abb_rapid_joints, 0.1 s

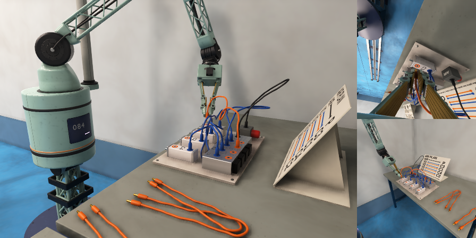R joints -46 49 109 -48 53 154, 627 322 905, 24 -61 -76, 93 37 0, 11. Torso joints 155. Base. Camera 1077 -735 1208, -48 83 -29, 87 50 0
MoveAbsJ [-45.7,48.7,108.9,-47.9,53.4,154.0], vmax, fine, tool0;
g_MoveTo 11.5;
Set_torso [155.0];
Set_base [0.0,0.0,0.0];

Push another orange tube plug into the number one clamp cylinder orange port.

MoveAbsJ [-45.7,48.7,108.9,-48.0,53.4,154.0], vmax, fine, tool0;
g_MoveTo 0.0;
Set_base [0.0,0.1,0.0];
